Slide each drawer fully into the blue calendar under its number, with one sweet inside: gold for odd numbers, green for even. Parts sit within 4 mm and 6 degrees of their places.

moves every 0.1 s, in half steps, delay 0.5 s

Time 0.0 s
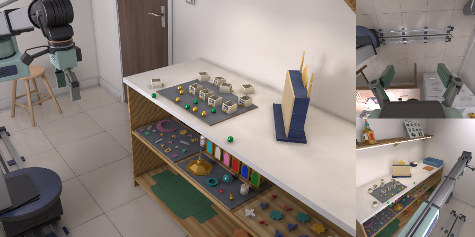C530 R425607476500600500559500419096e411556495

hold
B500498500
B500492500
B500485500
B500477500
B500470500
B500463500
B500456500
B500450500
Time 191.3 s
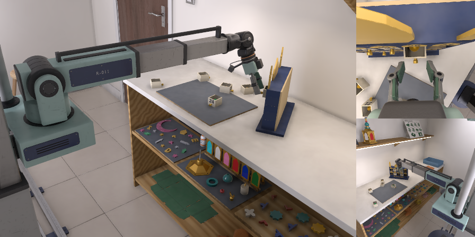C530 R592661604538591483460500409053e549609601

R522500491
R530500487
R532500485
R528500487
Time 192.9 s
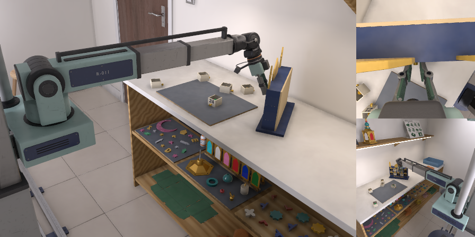C530 R597661602539591483460500408020e553610599

R435528542500450500540
R435530542500450500540
R435530542500450500522
R433530542500450500500
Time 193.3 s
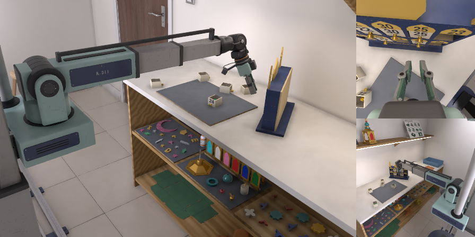C530 R585664608541591489475500403020e542612601

R435528542500450500500
R435528540500450500500
R433530542500450502500
R433530542500450502500
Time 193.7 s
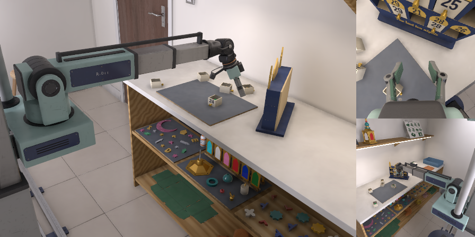C530 R572670617542591503508500400064e527617601

R433528542500450500500
R435528540502452500500
R437528538502454500500
R449522530500462500500
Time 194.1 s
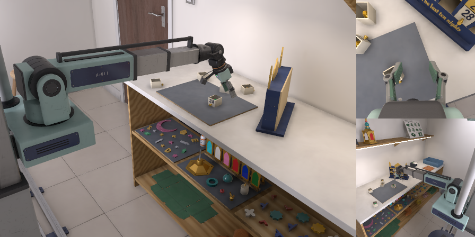C530 R562674623540591514533499406064e520620600

R463516523500472500500
R480508513
R490504506
hold
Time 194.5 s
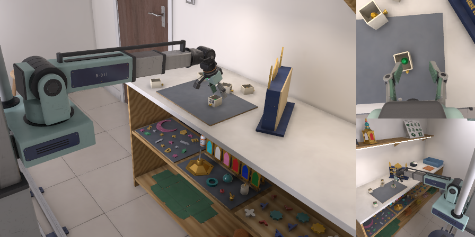C530 R550679630534591525559500419064e512624601

hold
hold
R500514500
R500528500
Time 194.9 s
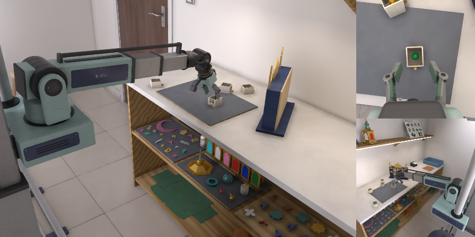C530 R544682634530591530571500430064e508627601

R500544500
R500548500
R500542500
R500534500
R500522500
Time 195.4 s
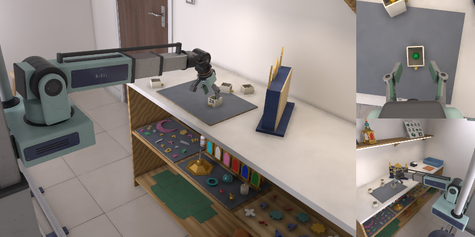C530 R544683634530591530571500430064e508629601

hold
hold
hold
R500500500500498500476
